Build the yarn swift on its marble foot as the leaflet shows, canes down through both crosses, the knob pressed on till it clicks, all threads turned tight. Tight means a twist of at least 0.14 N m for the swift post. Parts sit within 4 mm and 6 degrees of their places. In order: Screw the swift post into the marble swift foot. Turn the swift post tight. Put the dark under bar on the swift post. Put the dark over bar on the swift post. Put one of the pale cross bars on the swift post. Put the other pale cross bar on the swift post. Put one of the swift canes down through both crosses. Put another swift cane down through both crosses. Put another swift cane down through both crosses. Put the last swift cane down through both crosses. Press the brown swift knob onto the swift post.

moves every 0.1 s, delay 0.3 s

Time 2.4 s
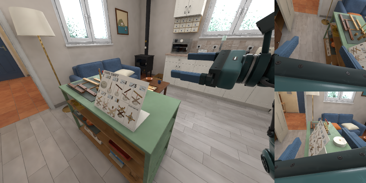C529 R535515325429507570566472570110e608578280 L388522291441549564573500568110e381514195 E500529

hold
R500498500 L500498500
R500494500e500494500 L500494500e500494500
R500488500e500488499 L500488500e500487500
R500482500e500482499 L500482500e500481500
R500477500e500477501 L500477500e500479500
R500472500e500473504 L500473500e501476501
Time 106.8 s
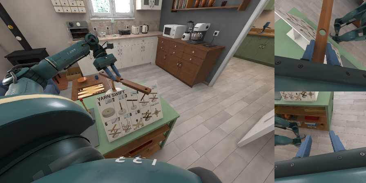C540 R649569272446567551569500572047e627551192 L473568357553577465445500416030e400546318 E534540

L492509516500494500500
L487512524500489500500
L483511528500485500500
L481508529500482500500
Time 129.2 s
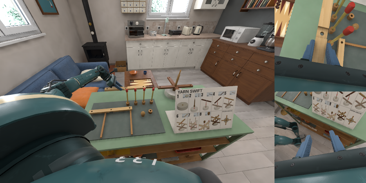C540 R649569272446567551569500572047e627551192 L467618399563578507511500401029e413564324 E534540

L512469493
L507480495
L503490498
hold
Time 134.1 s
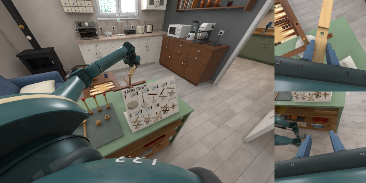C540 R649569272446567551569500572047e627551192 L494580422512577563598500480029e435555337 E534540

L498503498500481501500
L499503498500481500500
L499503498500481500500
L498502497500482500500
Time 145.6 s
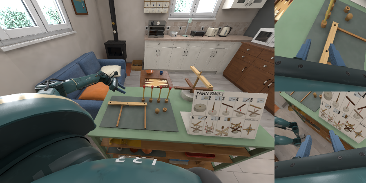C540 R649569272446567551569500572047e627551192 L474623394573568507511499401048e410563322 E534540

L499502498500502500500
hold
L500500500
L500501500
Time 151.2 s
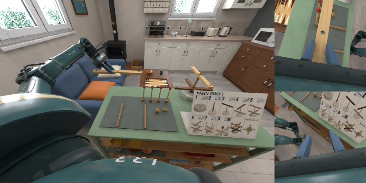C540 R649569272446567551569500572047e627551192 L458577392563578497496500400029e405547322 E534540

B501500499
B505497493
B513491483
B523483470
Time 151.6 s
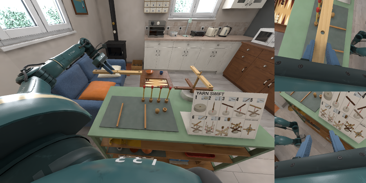C540 R649569272446567551569500572047e627551192 L458577392563578497496500400029e405547322 E534540

B532477458
B539471448
B544467440
B548463435
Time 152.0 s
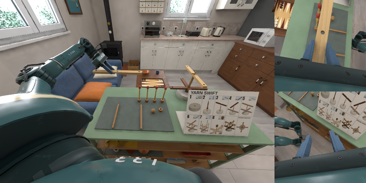C540 R649568272447567551569500572047e628551192 L458577393563577497496500400029e406547323 E534540

B550462432
B550462432
B549463433
B545465438
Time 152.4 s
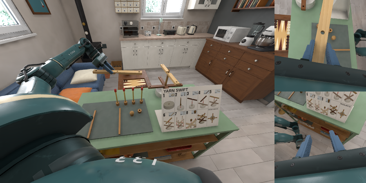C540 R649569272447567551569500572047e627551192 L458577393563578497496500400029e405547322 E534540

B540470446
B534475454
B525482466
B516488478
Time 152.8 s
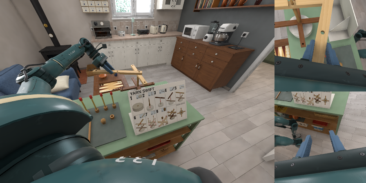C540 R649569272446567551569500572047e627551191 L458577392563578497496500400029e405547322 E534540

B507495490
hold
hold
hold
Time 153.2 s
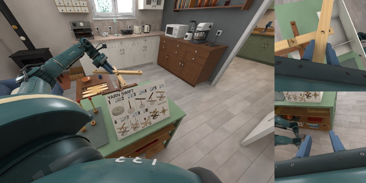C540 R649569272446567551569500572047e627551192 L458577392563578497496500400029e405547322 E534540

hold
hold
hold
hold
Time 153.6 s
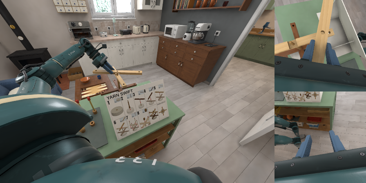C540 R649569272446567551569500572047e627551192 L458577393563578497496500400029e405547322 E534540

hold
L499501505500497500500
L498503511500494500500
L498504514500489499500
L497503516500484499500
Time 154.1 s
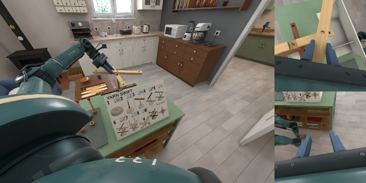C540 R649569272446567551569500572047e627551192 L458577393563578497496500400029e405547322 E534540

L496502515500482499500
L496503514500482499500
L494505515500481500500
L493506515500483500500
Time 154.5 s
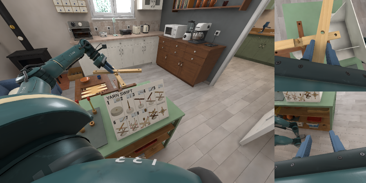C540 R649569272446567551569500572047e627551192 L457578398563577507511500401029e405547322 E534540

L492506512500487499500
L494506508500491499500
L496503504
hold
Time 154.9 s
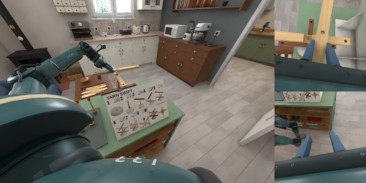C540 R649569272446567551569500572047e627551192 L455580404559577524537500407029e402546320 E534540

hold
hold
hold
hold
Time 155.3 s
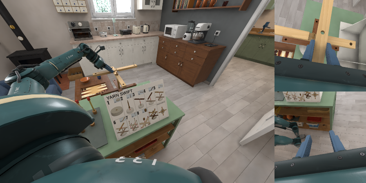C540 R649569272446567551569500572047e627551192 L453582406558576528544500410029e401546319 E534540

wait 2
L498502505500499500500
L497504511500498501500
L497505513
L497506512
L498510507500499500500
L499513503
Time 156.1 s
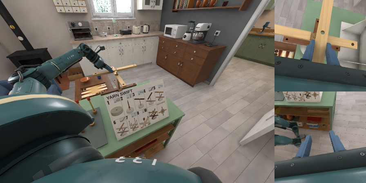C540 R649569272446567551569500572047e627551192 L452582409557577529545500411029e403547320 E534540

L500514500
L500511500
L500506500
hold
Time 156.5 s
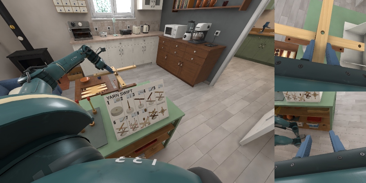C540 R649569272446567551569500572047e627551192 L451587412557577529546500411029e405549322 E534540

hold
hold
L500507500
L500513500
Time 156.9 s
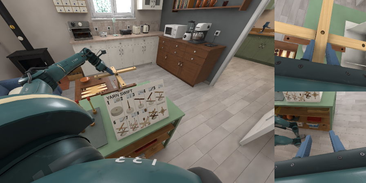C540 R649569272446567551569500572047e627551192 L451590412557577529546500411029e405550322 E534540

L500513500
L500509500
L500505501501500499500
L500502502502500498500
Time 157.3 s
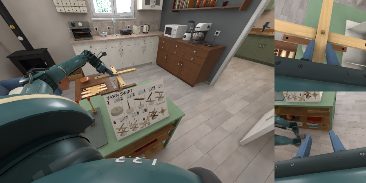C540 R649569272446567551569500572047e627551192 L451593412557577529546500411029e405551322 E534540

L499500501500500500500
L498500500498500503500
L499500499498500504500
L499500498499500503500
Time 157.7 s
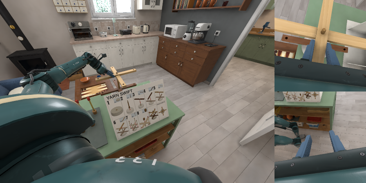C540 R649569272446567551569500572047e627551192 L451595412558576530546500411029e405552322 E534540

L500501498500500500500
L501502499501500498500
L501503499502500496500
L501503501502500496500
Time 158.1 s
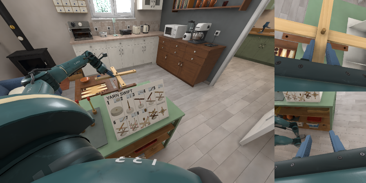C540 R649569272446567551569500572047e627551192 L451595412554579529546501411029e406551323 E534540

L501503501
L500502501
L500500501499500502500
L499499499499500503500
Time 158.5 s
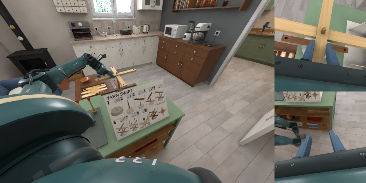C540 R649569272446567551569500572047e627551192 L451596412558575531546500411029e405552321 E534540

L499499499499500502500
hold
hold
L500501500
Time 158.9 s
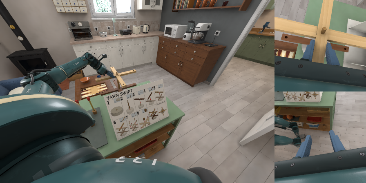C540 R649569272446567551569500572047e627551192 L451596412556577530546501411029e405552322 E534540

L500502500
L500503500
L500502499
L500501499
hold
